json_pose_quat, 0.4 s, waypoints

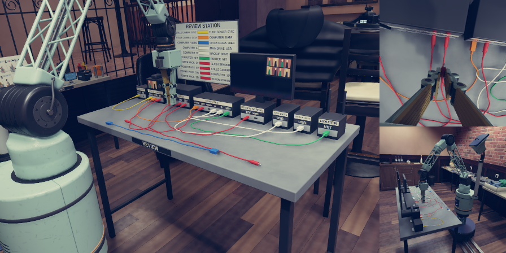R 711 160 74, -1 -1 -100, -1 -100 1, 10. Base. Camera -251 -874 466, 67 65 -36, 67 -74 -8
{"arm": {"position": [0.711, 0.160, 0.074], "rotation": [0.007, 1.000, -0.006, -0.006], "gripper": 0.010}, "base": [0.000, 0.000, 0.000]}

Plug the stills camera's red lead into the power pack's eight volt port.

{"arm": {"position": [0.759, 0.227, 0.055], "rotation": [0.001, 1.000, -0.005, 0.000], "gripper": 0.000}}
